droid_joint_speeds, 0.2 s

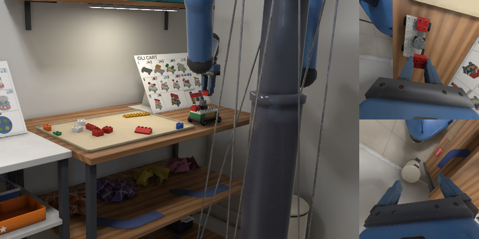R joints 20 -14 122 0 -108 0, 325 -304 115, 0 0 -100, 34 94 0, 94. L joints -31 18 89 0 -108 -33, 474 -23 140, -1 1 -100, 90 43 0, 30. Torso joints 815. Base. Camera -1282 786 487, 90 -35 -25, -35 -94 4

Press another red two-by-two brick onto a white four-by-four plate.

[0.01, 0.00, 0.00, 0.00, 0.00, 0.00, 0.00, -0.12, -0.01, -0.34, -0.02, 0.38, 0.04, 1.00, 0.000, 0.000, 0.000, 0.00]
